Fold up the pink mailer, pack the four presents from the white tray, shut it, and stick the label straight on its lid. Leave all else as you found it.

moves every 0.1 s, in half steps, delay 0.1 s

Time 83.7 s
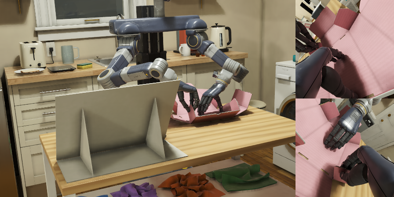C513 R540604640516598488592489537000t512538624i521552625m504551625r488551621l472550610e449574676 L568617669502599490593502537096t514512623i521395624m506390625r488393622l472396602e620585749

R486546531i500493497r500499499l502498499 Lt504495501m496504502
R490544519 Lt505497501
R495536504t503511496i499491496m500496498l501498499 Lm496505502
R497526497 Lm496506502
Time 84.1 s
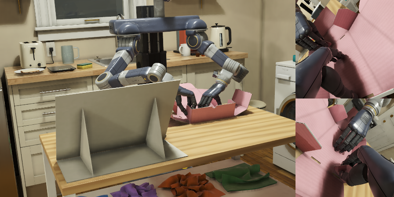C513 R538610646516598490592489538000t516540623i521554626m504552625r488551621l473549609e446579680 L568617669501599490593502536096t514512622i521394624m505391625r488393622l472396602e620585749

Lt506496501
Lm496506502
Rt500509497i500489496l499500500
Lt507496501m496507502
hold
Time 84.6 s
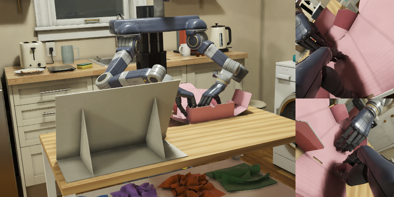C513 R538611647516598490592489538000t517541623i521554626m504552625r488550621l473549609e446580680 L568617669501599490593503536096t514513622i521394624m504391625r488393622l472396602e620585749

Rt500515494i499487494m500494497l500499500 Lt504486504i500510502m499510501r500505500l500503502
Rt502528486i498480490m501490495r500498499l501498499 Lt502480503i500517502m501515501r500512500l500509505
Rt504537478i497475486m501488493r500497498 L504516499t501481502m501514500r500511500
Ri497474486m501487493 L508478504505498502500t501482502i500515501m501513501r500511500l500509504
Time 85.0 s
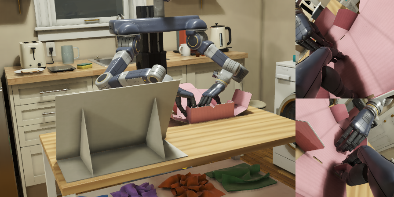C513 R538612647516598490592489538000t517541623i522554625m504551625r488550621l472549609e446580680 L568617669501599490593503536096t514513622i521399625m503393625r488399622l472399604e620585749

L508436505504498505500t501484501i500514500m501512500r500511500l500509503
Rt503535479r501498500 L509402507500498506500t501487500i500511500m500512500r500511500l500509502e521460488
L512398521501500508500t500486500i500512500m500512500r500511500l500513501e526458495
L528420545501500515500t500487500i500511500m500512500r500512500l500512500
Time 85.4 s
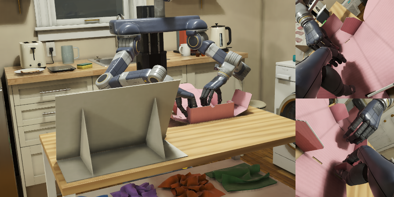C513 R538612646516598490592489538000t518542622i522554626m508551625r488549620l474547608e446580680 L570605669499600492593504538064t515493624i521416625m504411625r488414622l472412609e623580747

L542446567501502519500t500491500i500505500m500512500r500510500l500505500
L552468583500502522500t500498500i500503500m500505500r500505500l500504500
L549480580501502519500t500498500m500505500r500503500
L529490549500500513500t501485497i500510498m500504499
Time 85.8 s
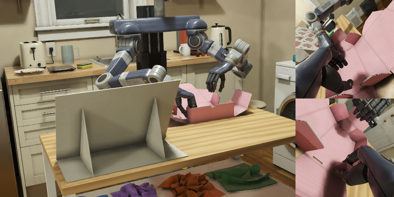C513 R538612646516598490592489538000t518542623i522554626m508551625r488549620l474548608e446580680 L577592683486599492592516537039t515480624i521426625m504425625r488426622l472422609e627582758

L508498516t500499500i500501500m500502500
Lt501489498i500506499m500504499
Rt501535479m497486492r500497499l500499500 Lt499507501i500495501m500499500
hold
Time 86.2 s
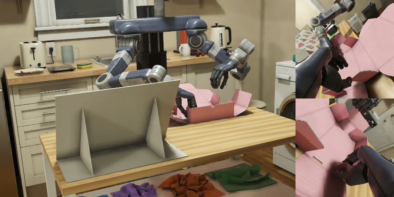C513 R538612646516598490592489538000t518542623i522554626m508551625r488549620l474548608e446580680 L581590689480598491590521537029t515473624i521431625m504428625r488427622l473425609e627585764

Lm500498501
Rt502535480m501487493 L500502500
hold
hold
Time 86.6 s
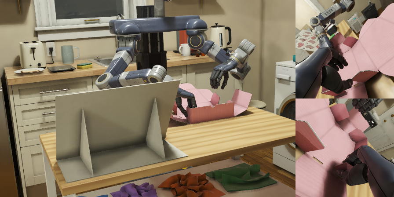C513 R538612646516598490592489538000t517542623i521554626m501550625r488549620l473547609e446580680 L581590689481598492590521537036t514478624i521427625m504427625r488427622l473425609e627585764

Rt502534480i497473485m504489494 L498506501500502500500
L494532507500506500500e493512511
L490558512500508500500e484524521
Rt500535480m497486492 L492562512
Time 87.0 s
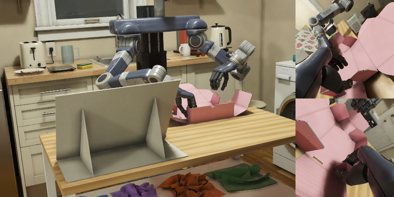C513 R538612646516598490592489538000t518542623i522554626m508551625r488549620l474547609e446580680 L581594689480598492591521535036t514479624i521427625m504427626r488427622l473425609e626586765

L496554506
L498532501
Rm501487493 L498510501
hold
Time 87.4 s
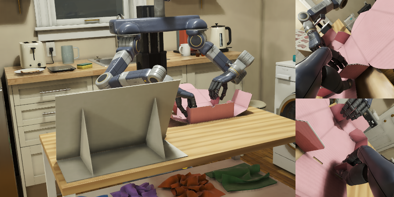C513 R538612646515598490592489538000t517542623i522554626m503551625r488549620l474547609e446580680 L580605691480598493592521533036t514479624i521427625m504427626r488427622l473425609e622591769

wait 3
L500498500
hold
Rt500534480
hold
hold
Lt501494501i501503501m500503501r500493501l502500500
Lt502488499i502507499m500507498l501494499
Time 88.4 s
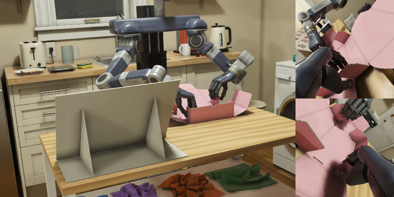C513 R538612646515598490592489538000t517542623i522554626m503551625r488549620l473547609e446580680 L580605690480598493592521533036t514478624i521427625m504427626r488427622l473425609e622591769

Lt502487498r500493501
Lt502486497i501507499m500507498r500493500l501494499
Rt499534481i497472485m502487492 Lt502488497i500507498m500507497r500494500l502496499
Lt501489497i499507498m500506497r500494500l501497500
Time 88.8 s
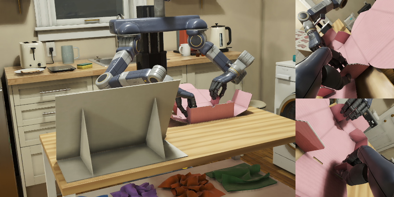C513 R538612646515598490592489538000t517542623i522554626m503551625r488549620l473547609e446580680 L580605690480598493592521533012t517463622i523436625m504436624r488417623l474418608e622591769

Lt501490497i499507498m500506497r500494500
Lt501491498i499507498m500506497r500495499l500498500
Lt501491498i499507498m501506497r500495499l500498500
Lt501489497m501506497r500496499l500498500
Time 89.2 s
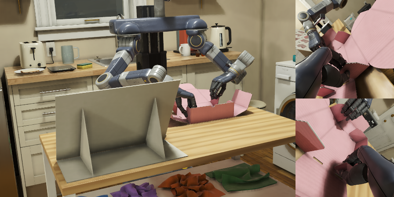C513 R538612646515598490592489538000t517542623i521554626m505551625r488549620l473547609e446580680 L580605691480598493592521533000t518456621i522442623m504441621r488410622l475415608e622591769

Rl499500500 Lt500487495r500497499l499498500
Ll499498500
L499500496502500499500i500506497l499498500
L504500483505502502500t500488495l500498500
L510502469510502505500
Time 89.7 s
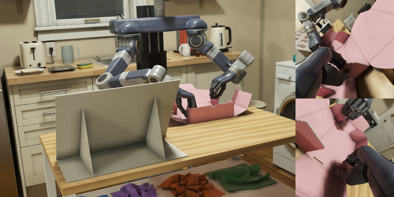C513 R538612646515598490592489538000t517542623i521554626m505551625r488549620l473547609e446580680 L580604690480598493592521533000t518455622i522442623m505441621r488407621l474412608e622591768

Rt498533481i497472484 L511504462512502504500
L511508462512502504500
L513514465517504506500
L511520468522504507500
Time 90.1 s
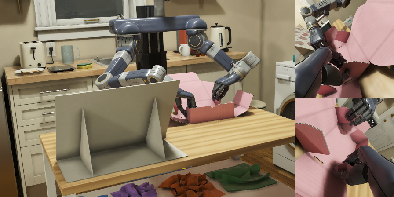C513 R538612646515598490592489538000t517542623i521554626m505551625r488548620l473547609e446580681 L582605683477597502592521533000t518454621i522441623m505440622r488407621l474411608e624586759

L510524471522504507500
L508526476522504507500
L506526481522504507500
L503528486521504505500
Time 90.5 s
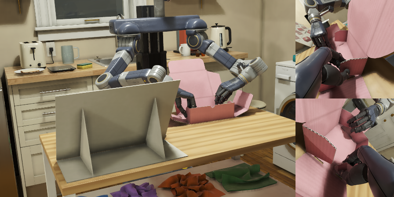C513 R538612646515598490592489538000t517542623i522554626m505551625r488548620l473547609e446580681 L584608678471594519592522533000t519453621i522440623m505439622r488407621l474411608e623580748

L502530495517504504500
L501534502514504503500
L498536507513502501500
L496534508511502502500l499496499
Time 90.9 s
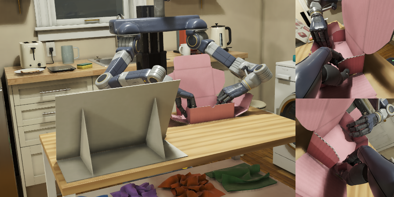C513 R538612646515598490592489538000t517542623i522554626m505551625r488548620l473547609e446580681 L585612676467589532592522533000t518452620i522439623m505439622r488407621l474411608e620577740

L498524507
L499520509506502498500i499507498l499494498
Ll499494498
Lt499492497l499495498
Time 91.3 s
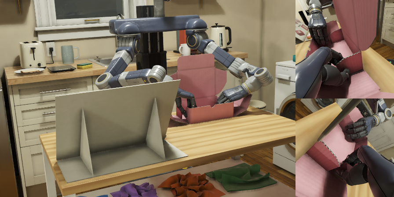C513 R538612646515598490592489538000t517541623i522554626m505551625r488549621l473547609e446580681 L585614676466587535592522533000t518452620i522439623m505440622r488407621l473406607e618577738

R500500500500500500500 Ll499496498
hold
hold
hold
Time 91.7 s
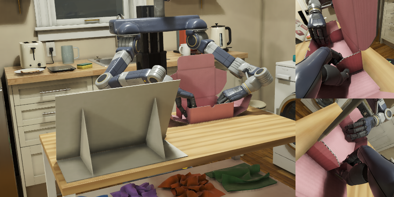C513 R538612646516598490592489538000t517541623i522554626m505551625r488549621l473547609e446580681 L585614676467587535592522532000t518451620i522439623m505440622r488407621l473403606e619577738

Rt499528485i497476487m500489493r500498499l500499500
Rt498513495i499490496m500495498r500499500
Rt500499500i500501500m501500500r500501500l500501500
Rt500498500i500502500m503502500r500502500
Rt500497500i500503500m501503500r500503500l499504501
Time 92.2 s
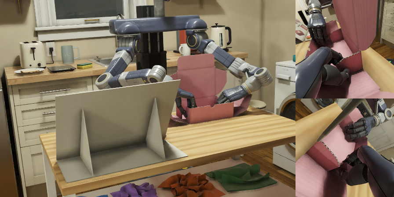C513 R538612646516598490592489538000t517540623i522555626m503551625r488549621l473547609e446580681 L585614676467587535592522532000t518451620i522439623m505440622r488407621l473403606e618577738

Rt500497500i500503500m500504500r500504500l499504500
Rt499489501i500510500m500513500r500508500l498519501
Rt499488501i500510500m500513500r500514501l499523500
Rt499492501r500513501l501519499
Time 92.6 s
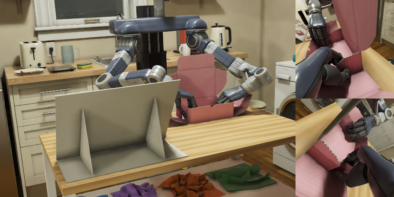C513 R538612646515598490592489538009t517535624i522560626m504557625r488554621l472554609e446580681 L585614676467587535592522532000t518452620i522439623m505440622r488407621l473403606e619577738

Rt499497500l502507499
Ri499500500l501499500
hold
R501498502l499498500
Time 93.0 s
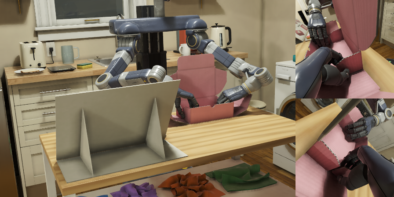C513 R538612646516598490592489538025t515527624i521567626m504567625r488567622l473571609e446580681 L585614676467587535592522532000t518452620i522439623m505440622r488407621l473403606e619577738

R497472503507502502500 L498518507509500501500
R491436505514502503500 L498514507511500500500
R488416507518502502500 L498512507511500500500
R483414506520504501500e496458478 L498512507511502502500
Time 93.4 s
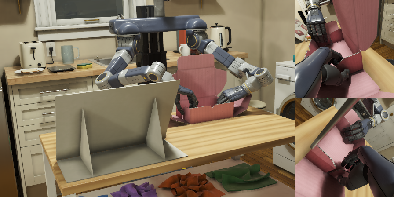C513 R537606647514599495592488536025t515527624i521566626m504567625r488567622l472570609e446577679 L585614676466587536592522533000t518452621i522439623m505440622r488407621l473403606e618577738

R455428506520504497500e475472497 L498512507511502502500
R422448504519504489500e455498521 L498512507511500500500
R401466503518506485500e444516538
R392474502518506485500e447520546
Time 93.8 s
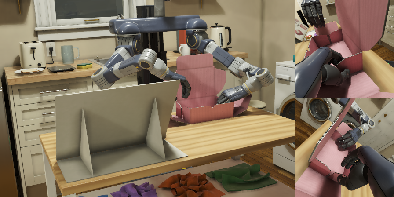C513 R527590648518598508593480532025t515527624i521566626m504567625r488567622l472570609e440572678 L585613676466586539592522532000t518452621i522439623m505440621r488407621l473403606e618576737

R391482500516506481500e452522548
R393490500516508479500e458526552
R408504498512512474500e468536557
R426520496506516470500
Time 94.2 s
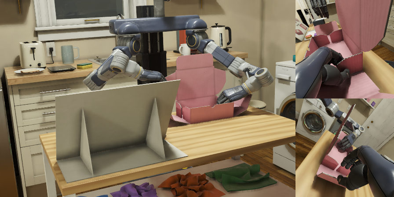C513 R501585648535592519590461522025t515527624i521566626m504567625r488567622l472570609e427579693 L585613676466586539592522533000t518452621i522439623m505440621r488407621l472403606e618576737

R442532494501520470500
R452534492498520473500
R470524494497514482500
hold
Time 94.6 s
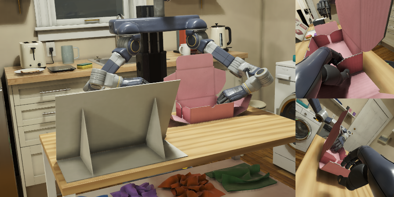C513 R491591647555582514582444510025t515527624i521566626m504567625r488567622l472570609e427588703 L584613676466586539592522533000t518452621i522439623m505440621r488407621l472402606e618576737

hold
hold
R501500502
hold
